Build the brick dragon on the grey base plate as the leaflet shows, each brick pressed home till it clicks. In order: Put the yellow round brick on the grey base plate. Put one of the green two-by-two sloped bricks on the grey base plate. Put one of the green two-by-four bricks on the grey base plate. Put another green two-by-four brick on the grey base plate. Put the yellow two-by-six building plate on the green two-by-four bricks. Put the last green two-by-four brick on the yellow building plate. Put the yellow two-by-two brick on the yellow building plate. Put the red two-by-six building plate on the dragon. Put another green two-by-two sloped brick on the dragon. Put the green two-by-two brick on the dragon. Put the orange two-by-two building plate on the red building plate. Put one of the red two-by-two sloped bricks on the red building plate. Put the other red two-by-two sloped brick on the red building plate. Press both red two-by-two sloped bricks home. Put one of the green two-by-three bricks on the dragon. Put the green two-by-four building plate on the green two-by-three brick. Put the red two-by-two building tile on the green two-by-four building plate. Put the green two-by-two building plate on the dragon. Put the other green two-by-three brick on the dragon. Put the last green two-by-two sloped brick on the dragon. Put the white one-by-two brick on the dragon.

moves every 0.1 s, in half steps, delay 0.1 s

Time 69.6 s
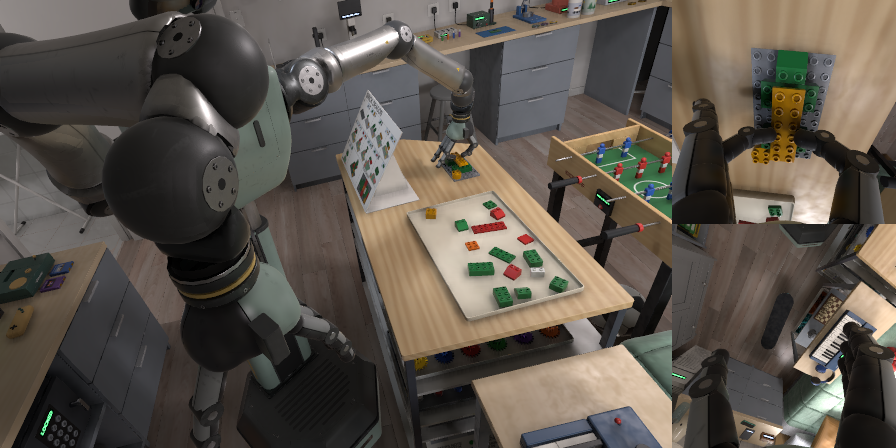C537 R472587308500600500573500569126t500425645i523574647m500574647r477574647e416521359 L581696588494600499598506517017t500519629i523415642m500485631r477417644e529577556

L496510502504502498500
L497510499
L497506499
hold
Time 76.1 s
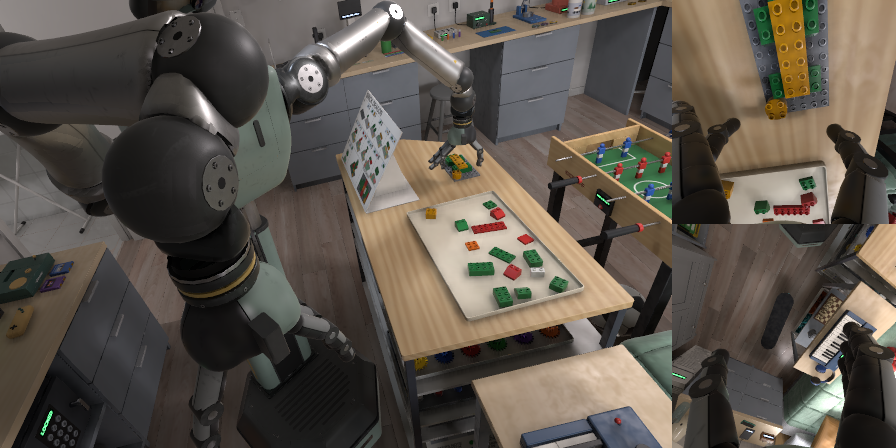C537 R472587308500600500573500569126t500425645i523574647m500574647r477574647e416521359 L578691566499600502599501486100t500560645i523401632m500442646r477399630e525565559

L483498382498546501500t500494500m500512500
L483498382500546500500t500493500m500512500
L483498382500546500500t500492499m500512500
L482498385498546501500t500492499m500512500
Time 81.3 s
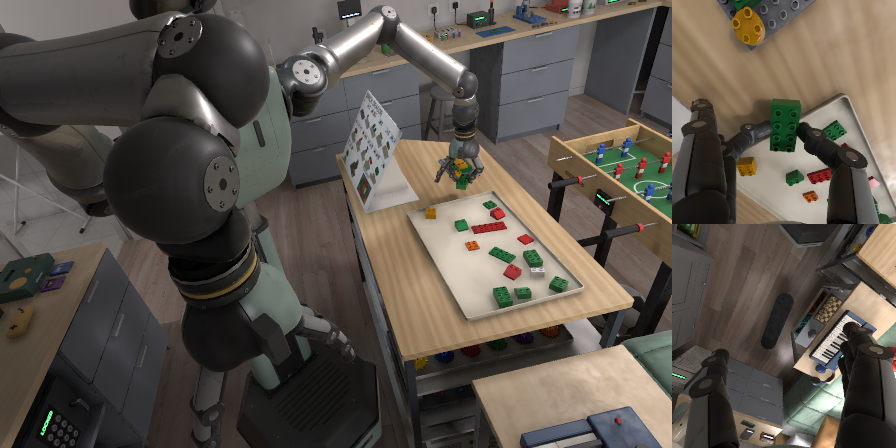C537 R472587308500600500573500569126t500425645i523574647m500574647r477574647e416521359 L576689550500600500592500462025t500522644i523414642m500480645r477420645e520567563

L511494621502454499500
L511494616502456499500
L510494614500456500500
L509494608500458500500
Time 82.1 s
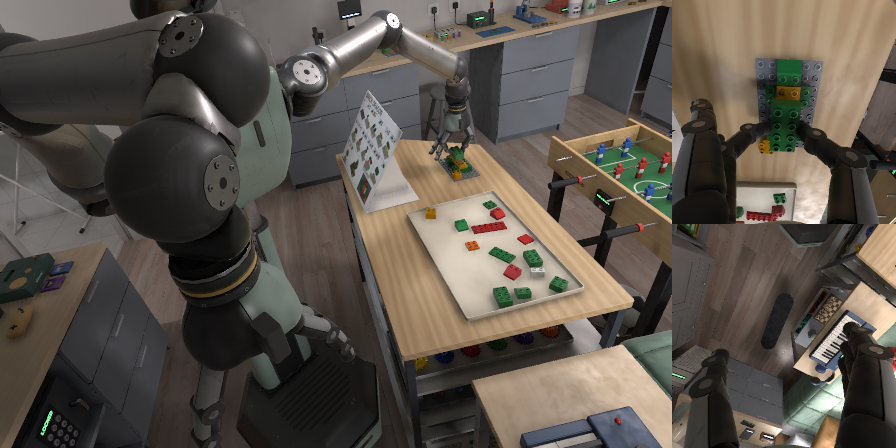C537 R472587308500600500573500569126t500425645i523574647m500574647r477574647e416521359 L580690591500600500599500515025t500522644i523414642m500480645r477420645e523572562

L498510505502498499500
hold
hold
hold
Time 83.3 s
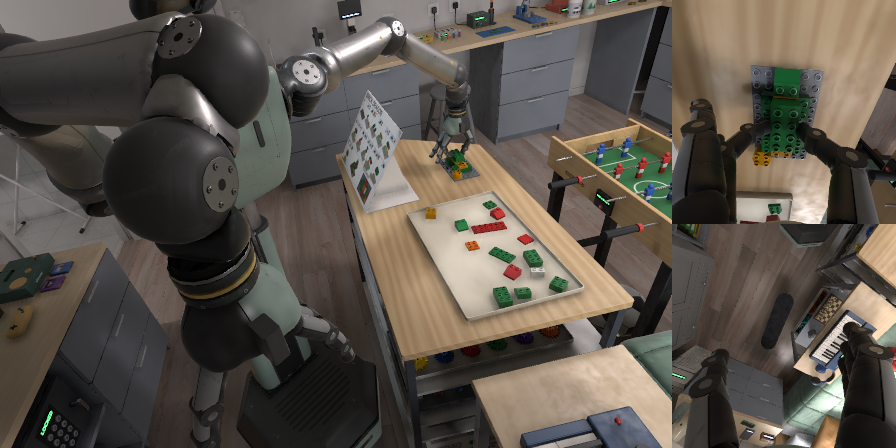C537 R472587308500600500573500569126t500425645i523574647m500574647r477574647e416521359 L581693592500600500599500515025t500522644i523414642m500480645r477420645e524575561

L497508499
L497516499
L497520499
L497524499
L499522498
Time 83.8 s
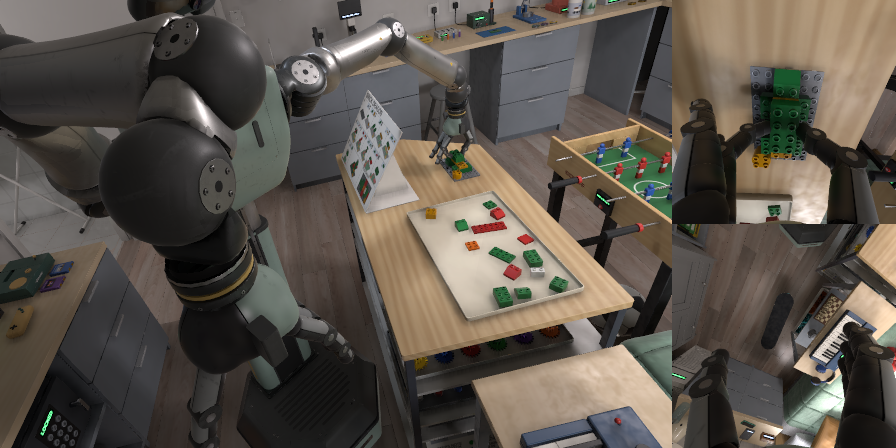C537 R472587307500600500573500569126t500425645i523574647m500574647r477574647e416521359 L581694593500600500599500516025t500522644i523414642m500480645r477420645e525576560

L497518499
L497508499
L497500499
L497500499
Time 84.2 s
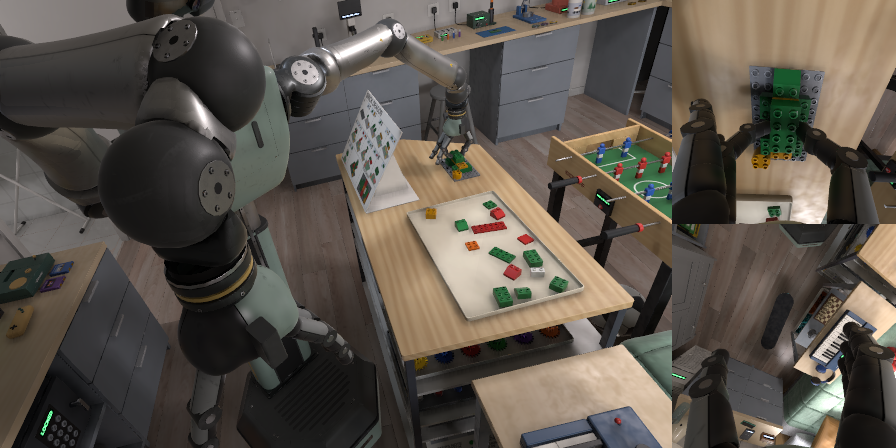C537 R472587307500600500573500569126t500425645i523574647m500574647r477574647e416521359 L581694592500600500599500516025t500522644i523414642m500480645r477420645e525576560

L497500499
hold
hold
L497500499t500484494i500498499m500526489r500501500
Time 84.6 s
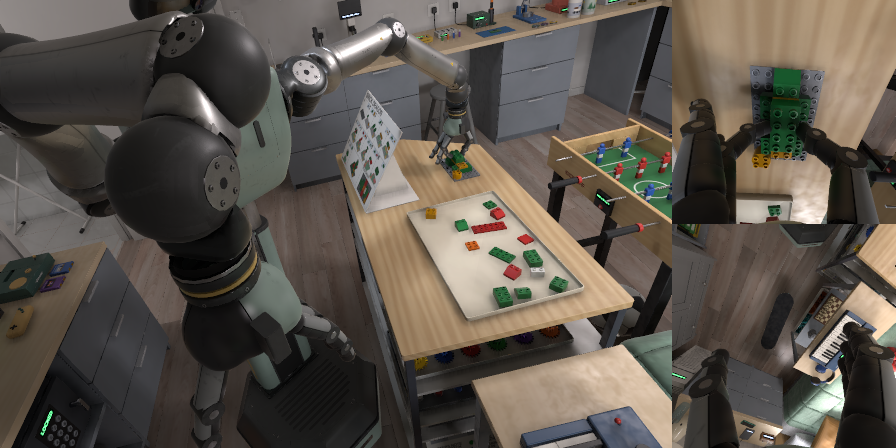C537 R472587308500600500573500569126t500425645i523574647m500574647r477574647e416521359 L581694592500600500599500515025t500522644i523414642m500480645r477420645e525576560

Lt500494498i500499500m500509497
Lt500501500m500500501r500499500
L497498499i500501500m500499500r500499500
Lt500501500
Lm500500499
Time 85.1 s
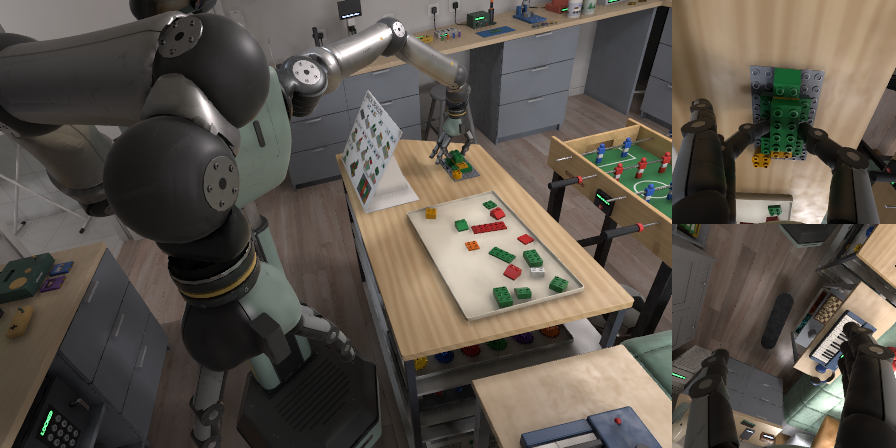C537 R472587308500600500573500569126t500425645i523574647m500574647r477574647e416521359 L581694592500600500599500515029t500524644i523415643m500477646r477420645e525575560

Lt500503500i500496498m500497500r500499499
L497494499t500508500i500494496m500492500r500492495
L497476495t500511501i500489493m500490501r500487492
L497460486500502500500t500507501i500485489m500493501r500484490
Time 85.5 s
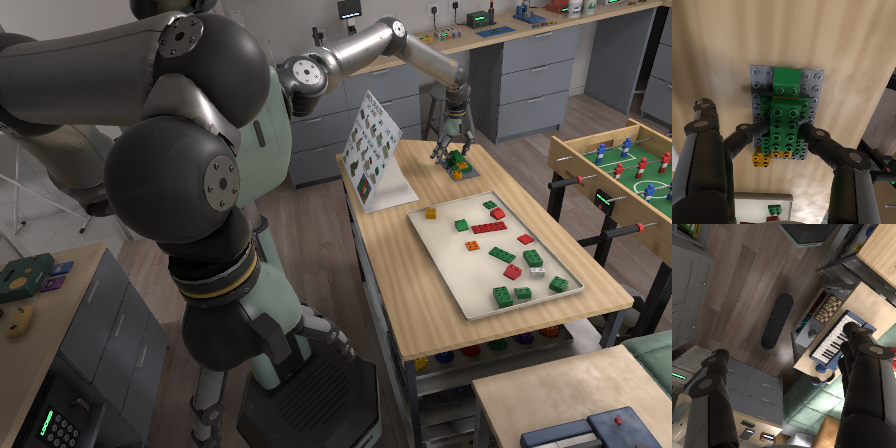C537 R472587308500600500573500569126t500425645i523574647m500574647r477574647e416521359 L581692592500600500599500515041t500530644i523415643m500471646r477414641e524574561

L496468450500506500500i500487490r500487491
L496484414500512500500i500492494r500489492e489486508
L496494394500514500500e490494507
L497498386500516500500i500495496r500496496
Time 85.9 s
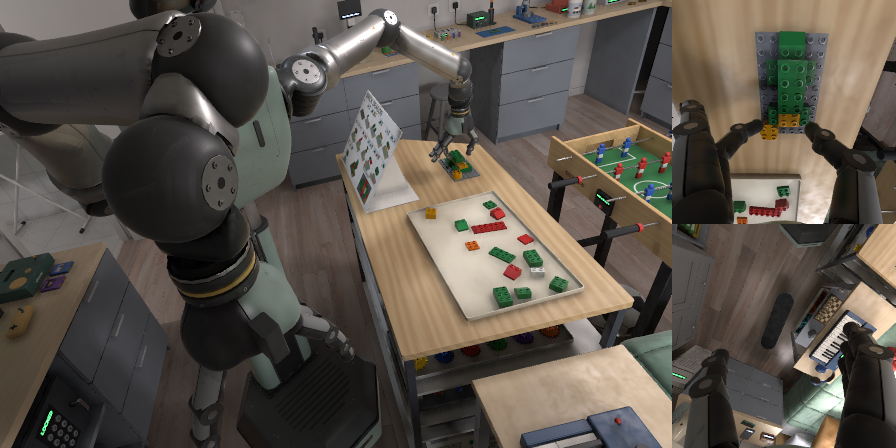C537 R472587308500600500573500569126t500425645i523574647m500574647r477574647e416521359 L581688576500600501600500508048t500533645i523406636m500468647r477399631e520569564

L496498380500516500500
L491498385500516500500i500496497r500499499
L483500382498516501500r500496496
L475500384498516501500i500496497r500496496
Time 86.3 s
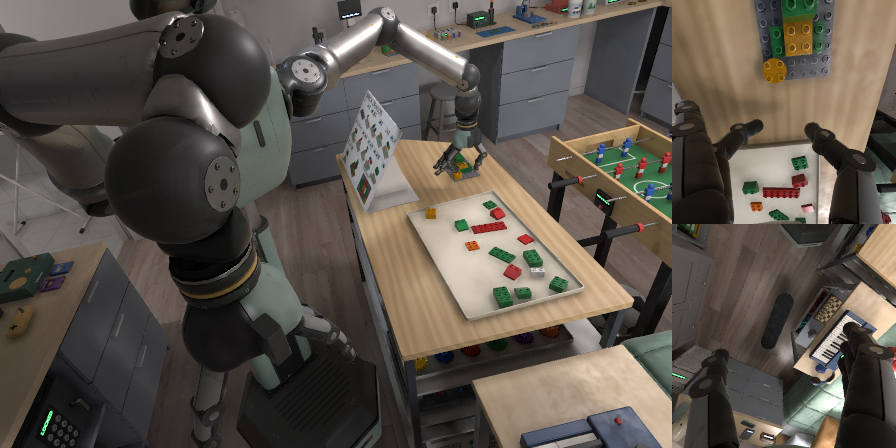C537 R472587308500600500573500569126t500425645i523574647m500574647r477574647e416521359 L580688553500600501600500497048t500534645i523404635m500468647r477401632e521569563

L458502394500516500500i500496496r500496496
L441504405500516500500i500496496
L419506423500516500500
L401506441500516500500e484492513
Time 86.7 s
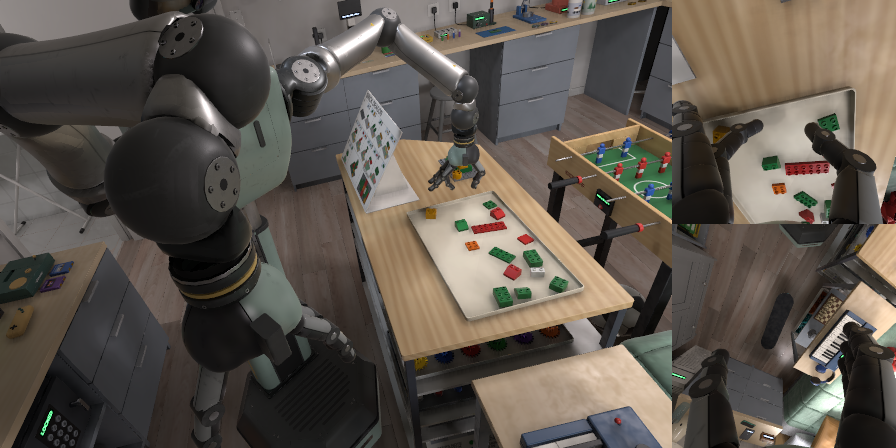C537 R472587308500600500573500569126t500425645i523574647m500574647r477574647e416521359 L568689529500600501599500484048t500534645i523402634m500468647r477400632e522568563

L393508459498514501500i500493494e481490515
L400510469498512501500e485492510
L422520480498510501500i500496496
L450528486498508501500
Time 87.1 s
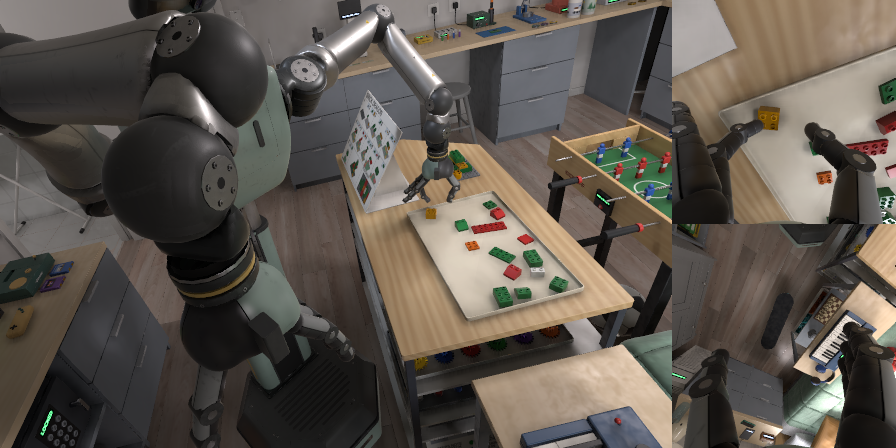C537 R472587308500600500573500569126t500425645i523574647m500574647r477574647e416521359 L547692521500600500597500474048t500534645i523397629m500468647r477400632e518567565

L474520493
hold
hold
hold
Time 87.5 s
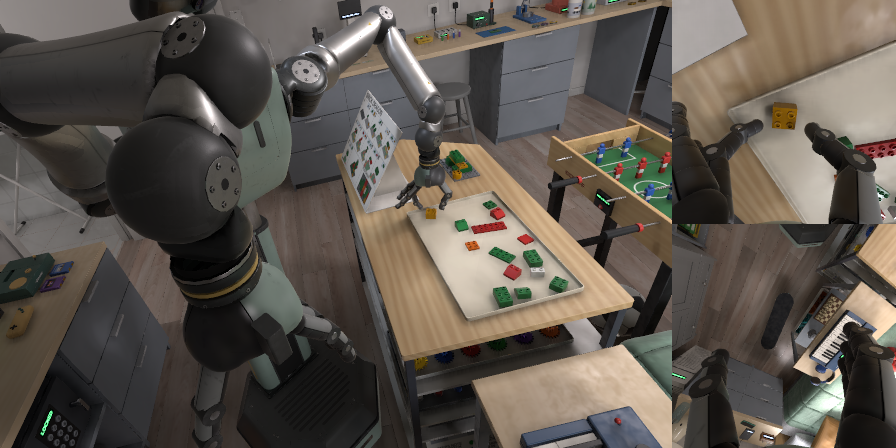C537 R472587308500600500573500569126t500425645i523574647m500574647r477574647e416521359 L544695520500600500596500473048t500534645i523398629m500468647r477400631e519567564

hold
hold
L500510500t500497500m500503500r500497498
L500522500t500493500m500507500
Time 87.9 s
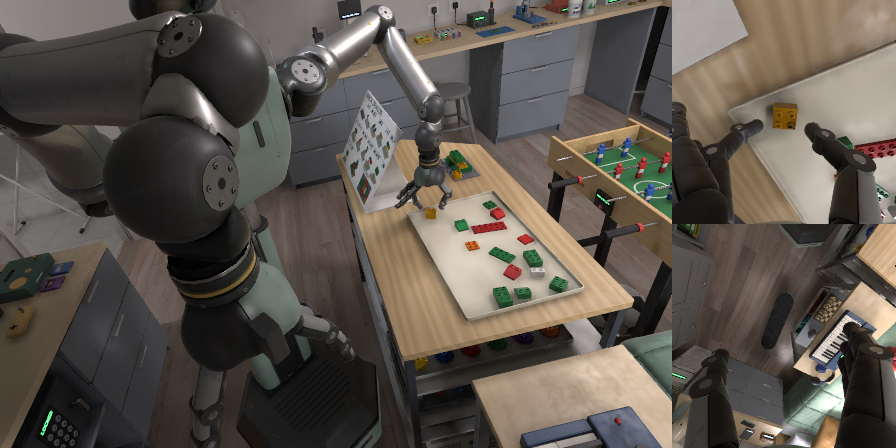C537 R472587308500600500573500569126t500425645i523574647m500574647r477574647e416521359 L544696520500600500596500473047t500533645i523398629m500468647r477400631e519568564

L498524501t500490500m500510500
L498520501t500488500m500512500
L496514502t500494499i500501501m500509498r500501500
L496506502t500499500i500499500m500501500r500499500
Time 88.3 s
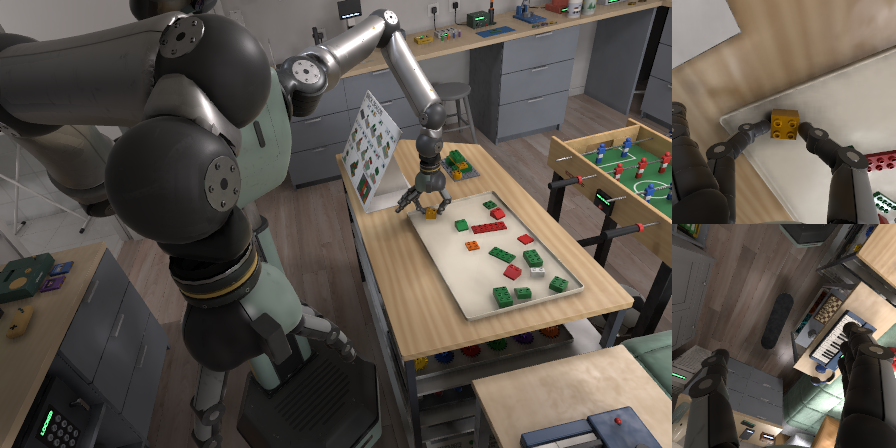C537 R472587308500600500573500569126t500425645i523574647m500574647r477574647e416521359 L544701520500600500596500473029t500524645i523398629m500478647r477398629e521570563

L496502502t500493498i500501501m500511497r500501501
Lt500484494i500505504m500523491r500503503
L497498499t500475490i500506505m500535483r500506505
L497492499i500506505r500506505
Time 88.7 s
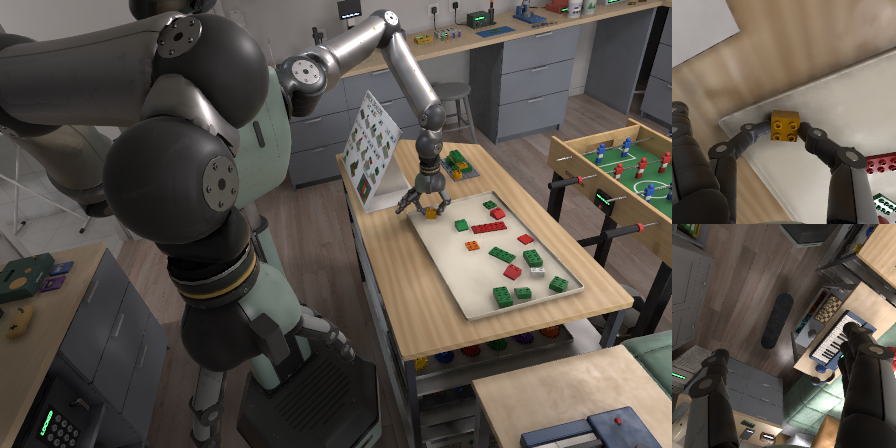C537 R472587308500600500573500569126t500425645i523574647m500574647r477574647e416521359 L544701521500600500596500473026t500523644i523401632m500480646r477401632e522570563

L498474501t500476490i500506505r500506505
L504456503i500506505r500506505
L532448506500494500500t500477491i500507505r500507505
L565452511500488500500i500507504m500533484r500507505
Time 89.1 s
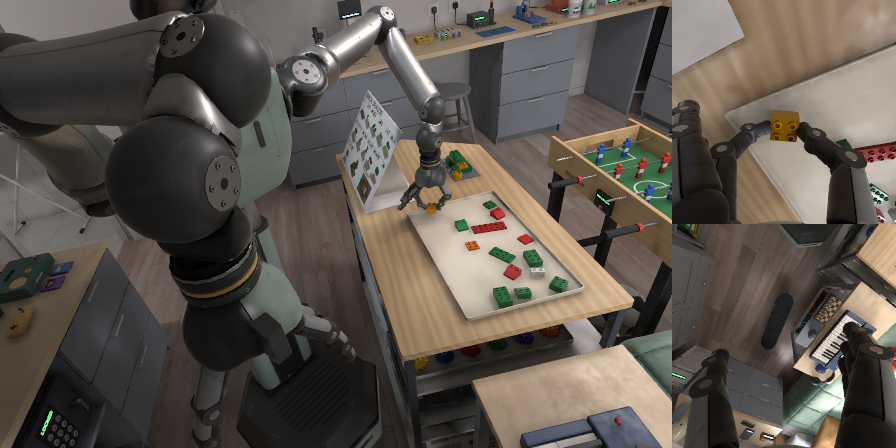C537 R472587308500600500573500569126t500425645i523574647m500574647r477574647e416521359 L547693521500600500597500474025t500523644i523408638m500480646r477407637e519567564

L592460515500484500500t500478491i500506504
L607468523500484500500i500507504r500505503
L604474538500482500500i500507504r500502501
L593476560502482499500i500504502m500532484r500502501
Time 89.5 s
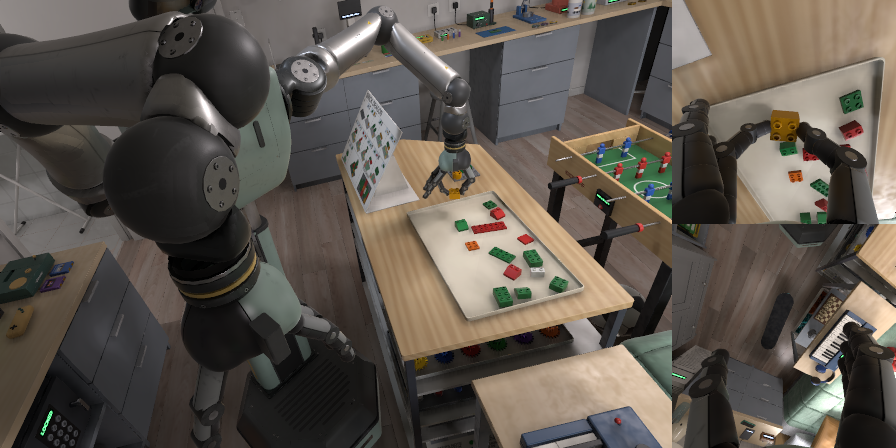C537 R472587308500600500573500569126t500425645i523574647m500574647r477574647e416521359 L569686527499600500599501487025t500523644i523416642m500480646r477414642e522569563

L568482582501482497500i500503502r500502501e504510498
L547486602499482498500i500503501r500503501
L526490613499482498500
L512494618502482499500i500501500r500503501
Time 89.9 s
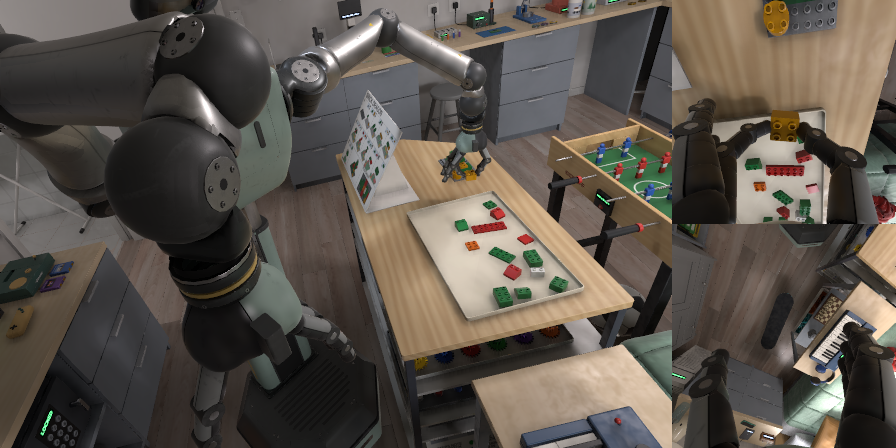C537 R472587308500600500573500569126t500425645i523574647m500574647r477574647e416521359 L581684545500600499600500498025t500522644i523419644m500480646r477416643e521569563

L506498614502484499500i500502501r500504502
L503498609502484499500r500505502
L501498597502486499500
L500500581499488498500
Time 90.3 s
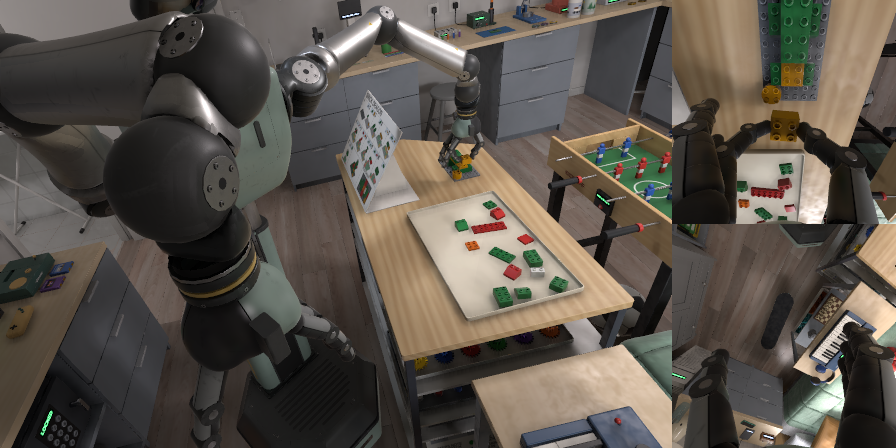C537 R472587308500600500573500569126t500425645i523574647m500574647r477574647e416521359 L582684570500600500599500511025t500522644i523422645m500480646r477421644e520568564

L497510551499492498500
L497520529
L497516508502498499500
hold
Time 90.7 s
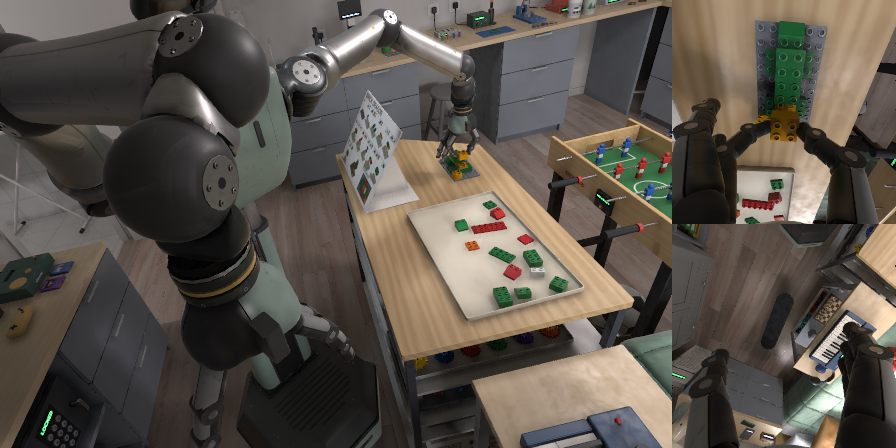C537 R472587308500600500573500569126t500425645i523574647m500574647r477574647e416521359 L582687580500600500599500516025t500522644i523422645m500480646r477422645e521570563

hold
hold
hold
hold
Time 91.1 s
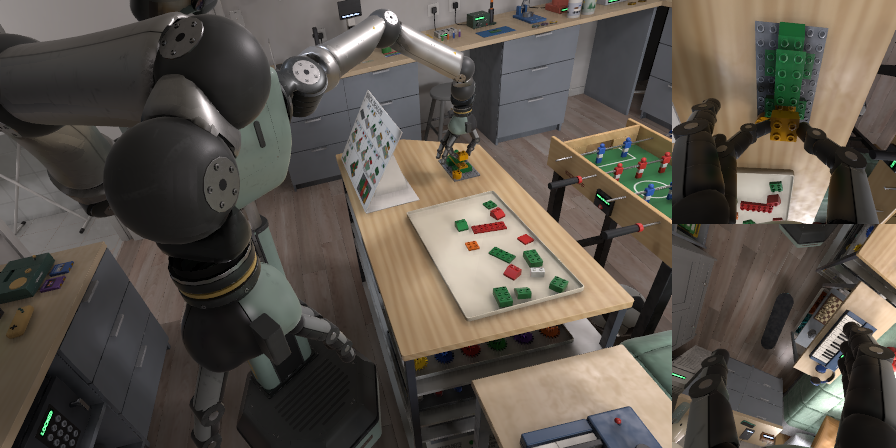C537 R472587308500600500573500569126t500425645i523574647m500574647r477574647e416521359 L583687580500600500599500516025t500522644i523422645m500480646r477422645e521570563

L498504501498500501500
L499512503
L498516501
L498518501
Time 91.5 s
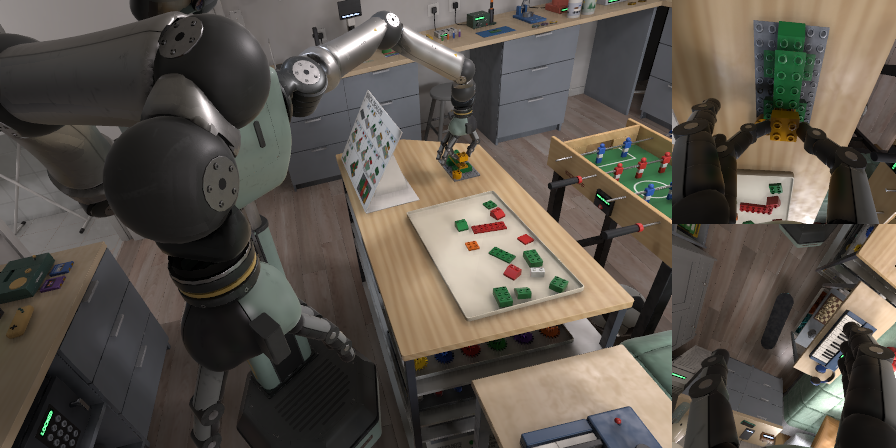C537 R472587308500600500573500569126t500425645i523574647m500574647r477574647e416521359 L583690580500600499599500516025t500522644i523422645m500480646r477422645e523572562

L498516501
L496514502
L496510502
L497506499
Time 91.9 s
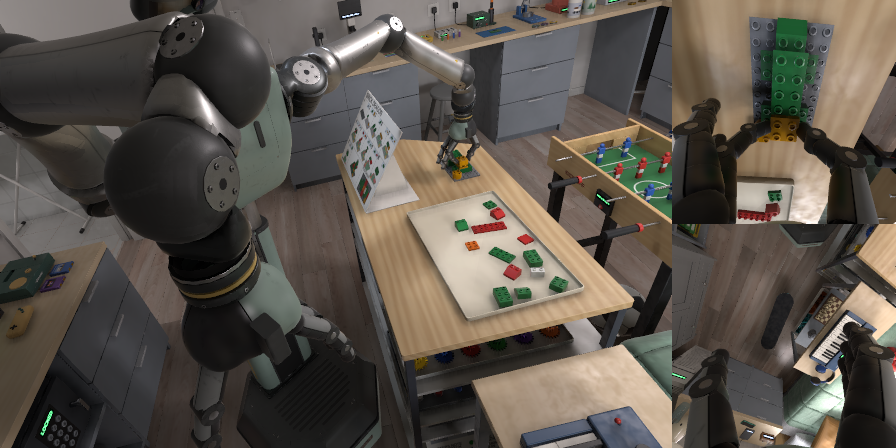C537 R472587308500600500573500569126t500425645i523574647m500574647r477574647e416521359 L583693580500600499599500516025t500522644i523422645m500480646r477422645e524574561

L497502499
hold
hold
L498506501498500501500
L498512501
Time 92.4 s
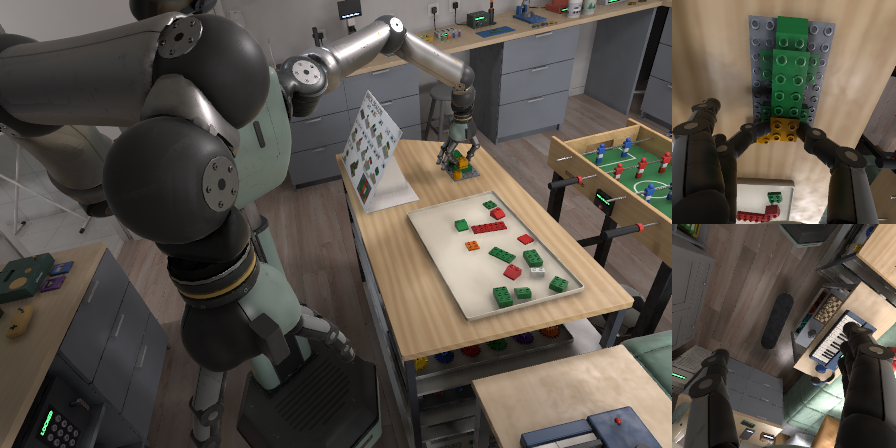C537 R472587308500600500573500569126t500425645i523574647m500574647r477574647e416521359 L583693580500600500599500516025t500522644i523422645m500480646r477422645e524574561

L497514499
L497516499t500478491m500534484
L497514499
L497512499
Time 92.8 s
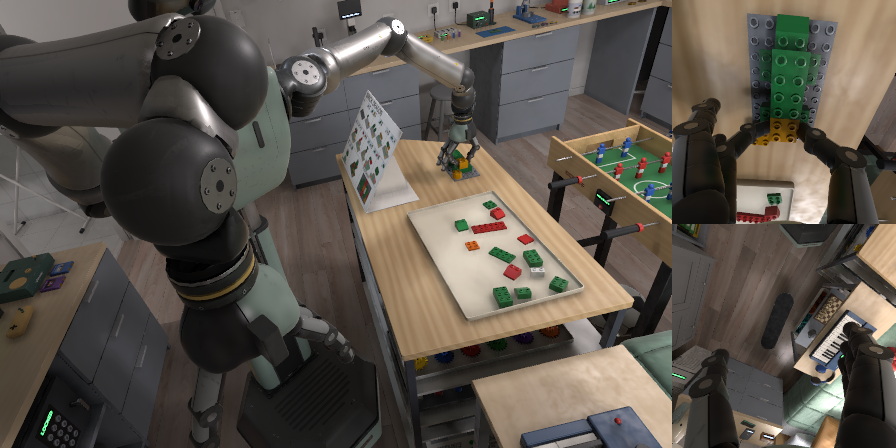C537 R472587307500600500573500569126t500425645i523574647m500574647r477574647e416521359 L583695580500600499599501517025t500522644i523422645m500480646r477422645e525575560

L497506499
L497500499
L497500499
hold
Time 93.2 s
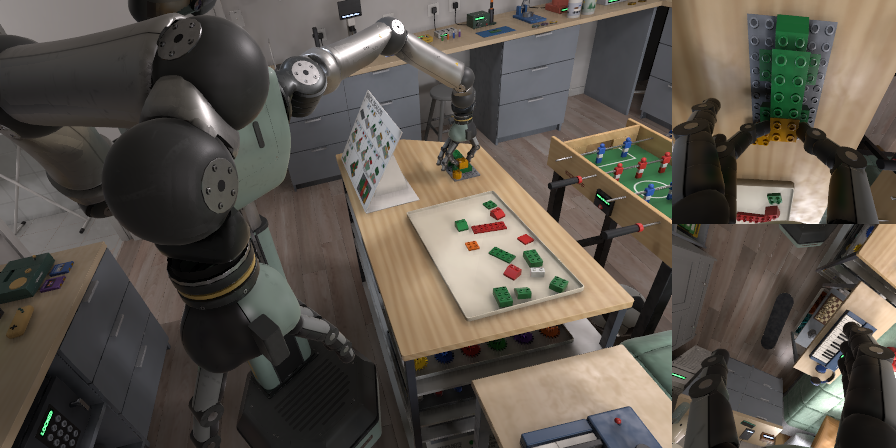C537 R472587308500600500573500569126t500425645i523574647m500574647r477574647e416521359 L583694580499600499599501516025t500522644i523422645m500479646r477422645e525575560

L497500499499500498500
hold
hold
Lt500481493m500530486
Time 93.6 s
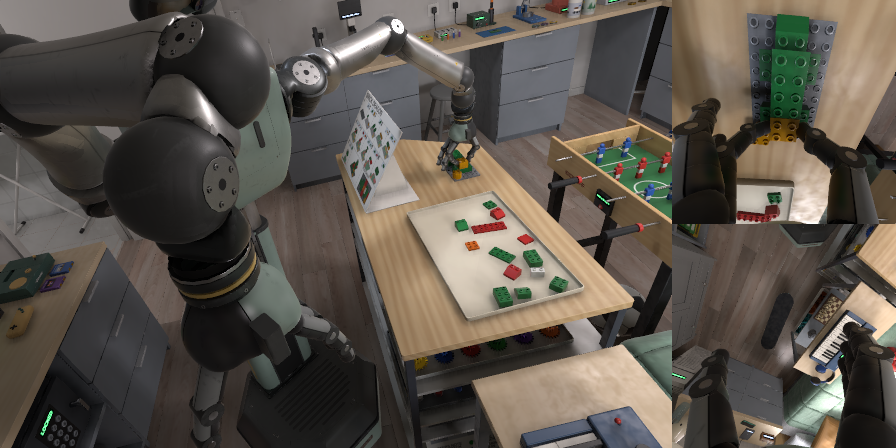C537 R472587308500600500573500569126t500425645i523574647m500574647r477574647e416521359 L583694580500600498599501516025t500522644i523422645m500479646r477422645e525575560

Lt500488498i500496498m500520493r500496498
Lt500510506i500488493m500498504r500489494
Lt500537506i500486492m500468506r500481489
Lt500547502i500486492m500458504
Lt500545496i500487491m500455498r500487491
Lt500527494i500488491m500469494r500491493
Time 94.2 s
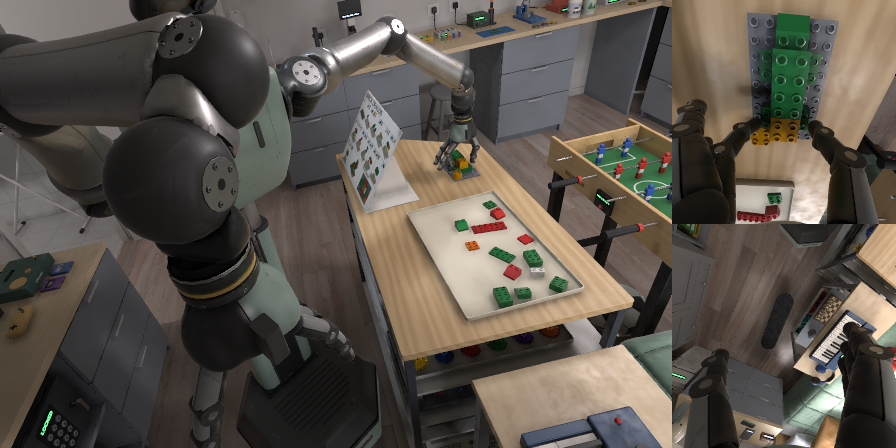C537 R472587308500600500573500569126t500425645i523574647m500574647r477574647e416521359 L583695580500600498599501516088t500555651i523407637m500449652r477405635e525575560

Lt500515495i500494495
Lt500508497i500494494
L496496497t500502499i500497497m500499499
L498486488500494500500t500497499m500504500
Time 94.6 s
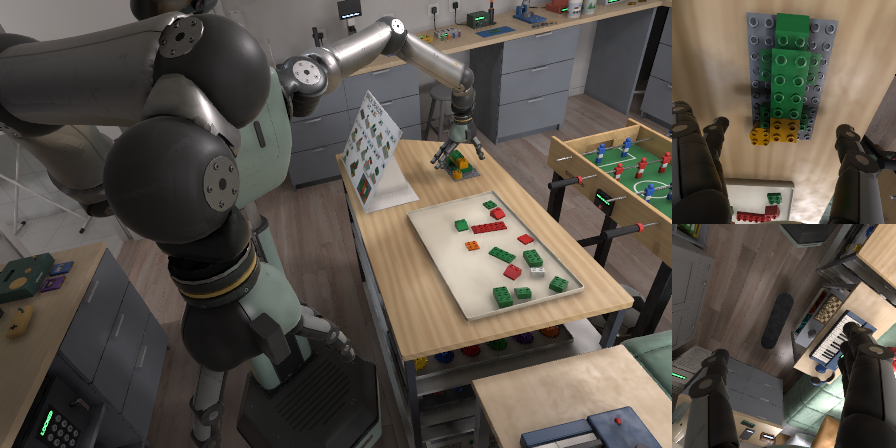C537 R472587308500600500573500569126t500425645i523574647m500574647r477574647e416521359 L583695580500600498599500516126t500574646i523399631m500427647r477398630e525574560

L498478474500486500500t500492500m500508500
L496484459501480502500t500490499m500510499
L498494445501474502500t500490499m500510499
L499500437499472503500t500492499m500510499
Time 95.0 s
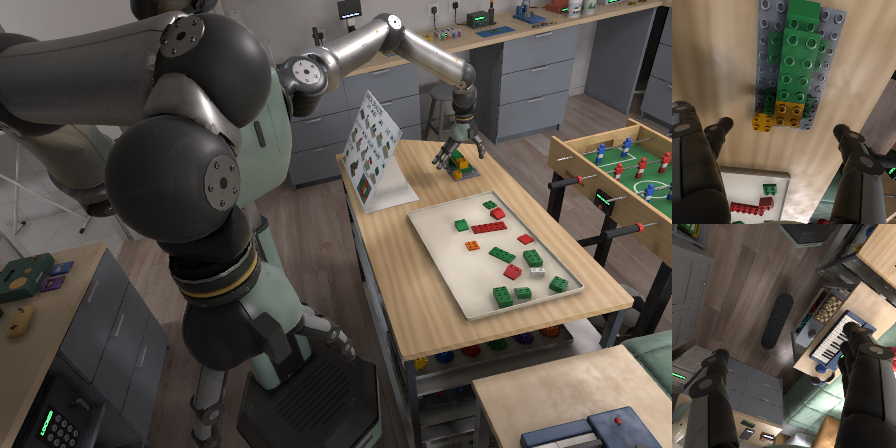C537 R472587308500600500573500569126t500425645i523574647m500574647r477574647e416521359 L583692573500600499596501528112t500566646i523401632m500436647r477398630e523572562

L498500440499470503500t500493500m500510500
L498500440500470500500t500494500m500511500
L498500440500472500500t500494500m500512500
L498498440499472503500t500493500m500512497
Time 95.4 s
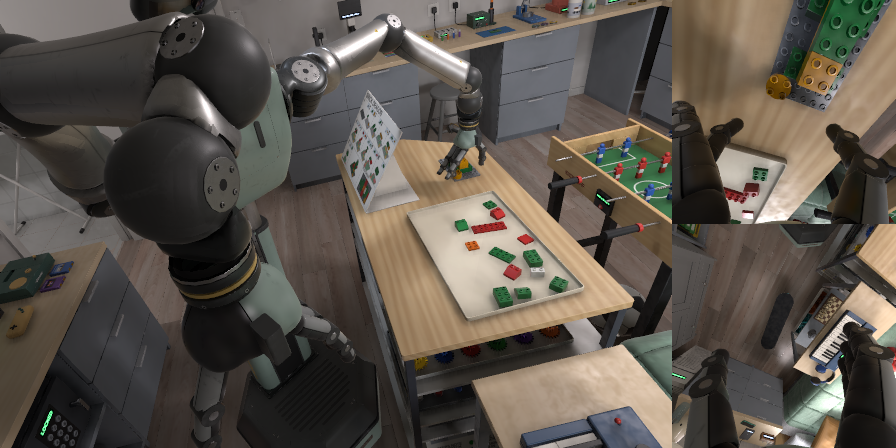C537 R472587308500600500573500569126t500425645i523574647m500574647r477574647e416521359 L583692562499600498589502546095t500559645i523401632m500447646r477398630e524573561

L497500438499472503500t500492500m500512492
L498500440500472500500t500492500m500512488
L498500440500472500500t500491499m500511487
L498498440499470503500t500491496m500510491
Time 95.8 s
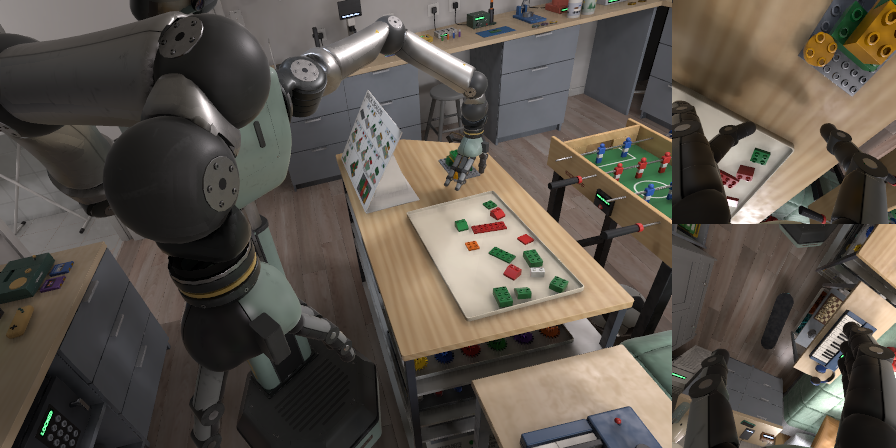C537 R472587308500600500573500569126t500425645i523574647m500574647r477574647e416521359 L584693546499600498575502566068t500550645i523401632m500464637r477398630e525575560

L499498442499472503500t500491492m500510495
L498500440498472501500t500491490m500509499
L498500440500470500500t500491487m500505500
L498500440500472500500t500490490m500504500
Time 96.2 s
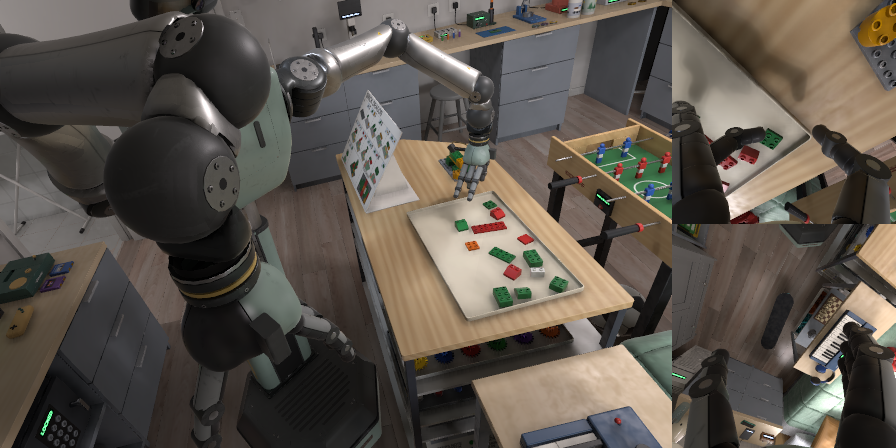C537 R472587308500600500573500569126t500425645i523574647m500574647r477574647e416521359 L584693535498600497560504580048t500540639i523401632m500474631r477398630e527576558

L498500440498472501500t500491493
L498500440498472501500t500492498
L499498442500472500500t500493500
L497498443500472500500t500494501
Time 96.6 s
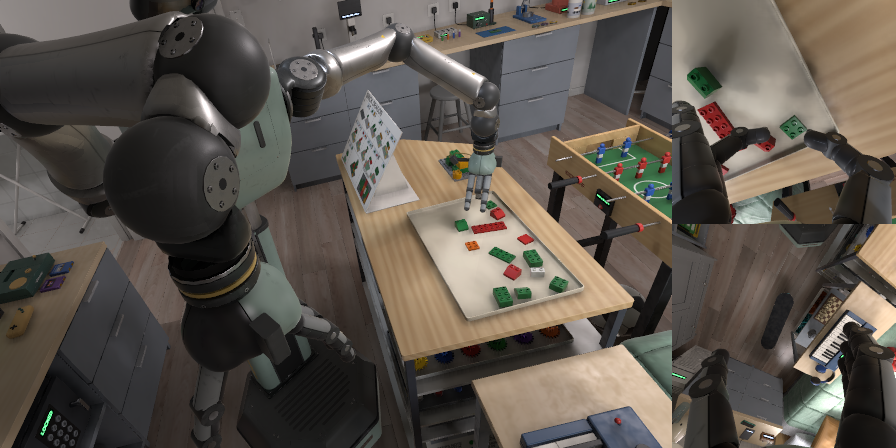C537 R472587308500600500573500569126t500425645i523574647m500574647r477574647e416521359 L584694522499600496541504591034t500529628i523401632m500478631r477398630e530579555

L498500440498472501500t500495500m500503499r500501500
L498500440498472501500t500499500m500501500r500499500
L498498440498470501500
L498498440498470501500t500499500i500497498m500499500
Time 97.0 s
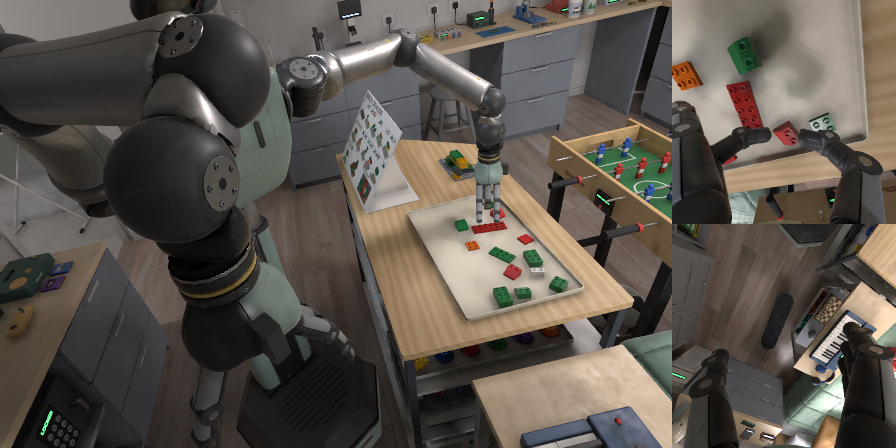C537 R472587308500600500573500569126t500425645i523574647m500574647r477574647e416521359 L584694509499600495521505598027t500524629i523401632m500480630r477399630e534582551

L499502442500472500500m500499500e524510469
L496514450500476500500i500496496e523514466
L499520460500482500500i500498498
L495518482500490500500
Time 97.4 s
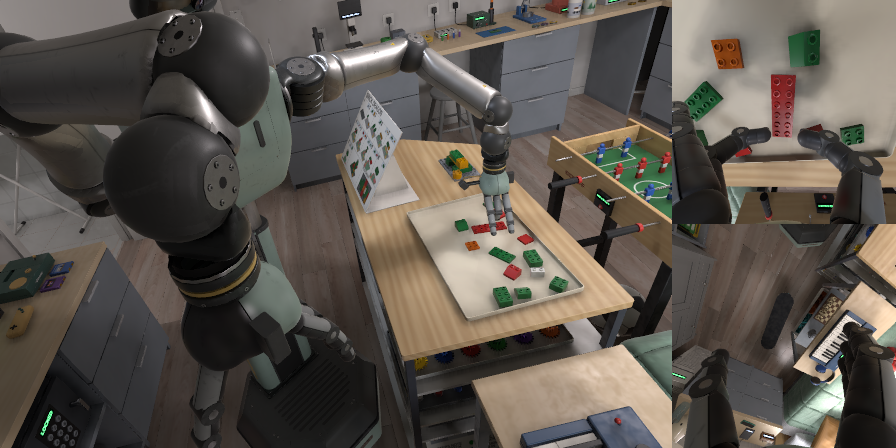C537 R472587308500600500573500569126t500425645i523574647m500574647r477574647e416521359 L585695496500600494500506600027t500523629i523399630m500479630r477397629e538585545

hold
hold
hold
hold
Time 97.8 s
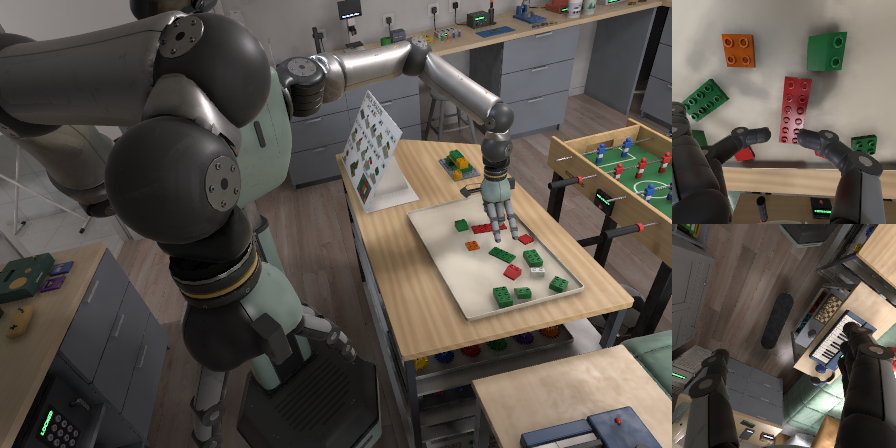C537 R472587308500600500573500569126t500425645i523574647m500574647r477574647e415521359 L584698494500600494495506600027t500523629i523397629m500479630r477397629e539586543

hold
L492500506
L486504512500502500500
L488512511
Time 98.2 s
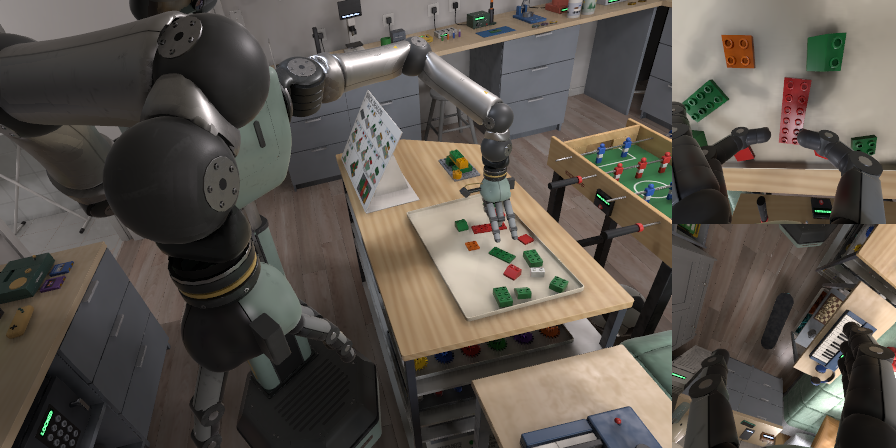C537 R472587308500600500573500569126t500425645i523574647m500574647r477574647e416521359 L584698495500600494495506600027t500523629i523397629m500479630r477397629e538586544

L494520505
L498524501
L499522498
L497514499
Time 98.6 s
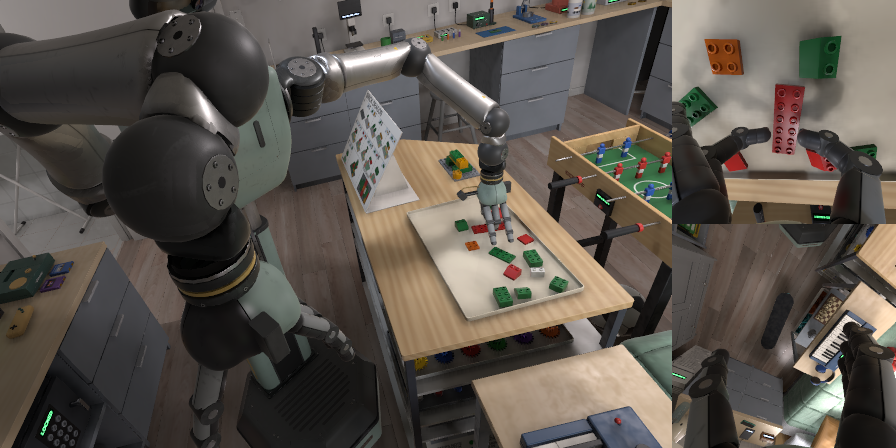C537 R472587308500600500573500569126t500425645i523574647m500574647r477574647e416521359 L583702496500600494496506600027t500523629i523397629m500479630r477397629e539587543

L497508499
hold
hold
hold
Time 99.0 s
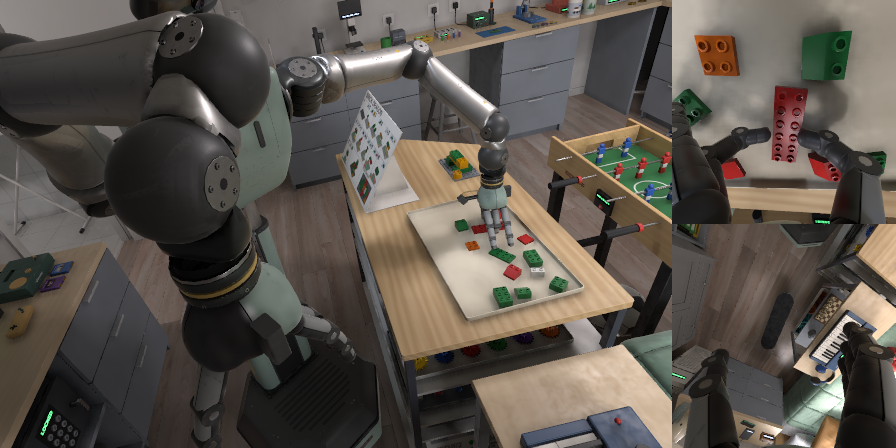C537 R472587308500600500573500569126t500425645i523574647m500574647r477574647e415521359 L583705495500600494496506600027t500523629i523397629m500479630r477397629e539588542

Lt500498500m500502500
Lt500495500m500505500
hold
Lt500496500m500505500
Lt500497500m500505500
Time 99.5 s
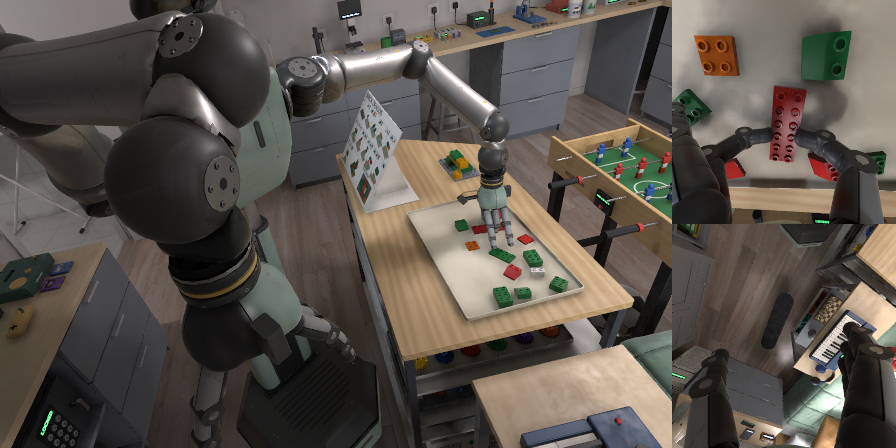C537 R472587308500600500573500569126t500425645i523574647m500574647r477574647e416521359 L583705495500600494496506600019t500519629i523397629m500483631r477397629e539588542

Lt500501500m500501500
Lt500500498i500502502m500504497r500502502
Lt500497497i500506505m500507496r500505504
Lt500495497m500508496r500506505
